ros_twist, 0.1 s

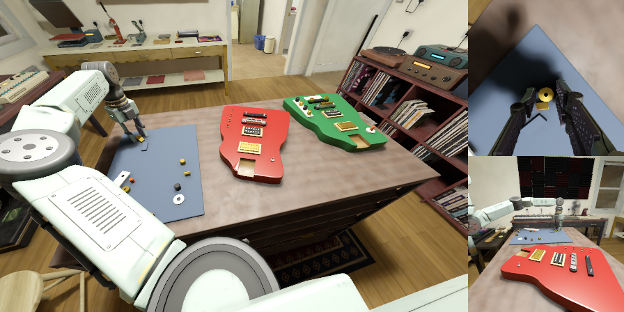R 827 257 31, 0 0 -100, 71 -70 0, 32. Base. Head -14 48. Camera 232 -19 466, 65 -16 -74, -24 -97 0

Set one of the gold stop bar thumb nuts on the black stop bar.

twist: {linear: {x: -0.001, y: -0.004, z: 0.001}, angular: {x: 0.00, y: 0.00, z: 0.00}}
gripper: {position: 0.000}
cmd_vel: {linear: {x: 0.000, y: 0.000}, angular: {z: 0.00}}
head: {pan: 0.00, tilt: 0.00}
